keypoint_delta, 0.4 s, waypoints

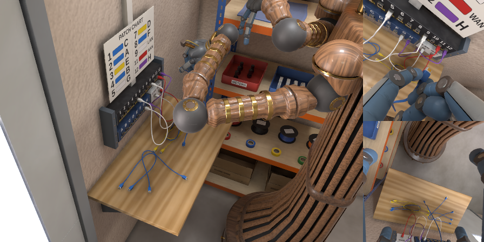R 384 662 1341, 13 97 -21, -71 -5 -70, 195, tips 0 -110 179, 109 0 179, 0 109 179, -109 0 179. L 56 797 1258, -53 77 35, -62 -63 46, 0, tips 0 -21 149, 14 -1 182, 0 24 105, -14 -1 182. Base. Camera 1254, 3 66 75, 100 -5 0

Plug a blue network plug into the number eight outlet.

R500500500t500500500i500500500m500500500r500500500 L472576483499499500499499500t500495494i485500492m500501507r515500492 B500500500
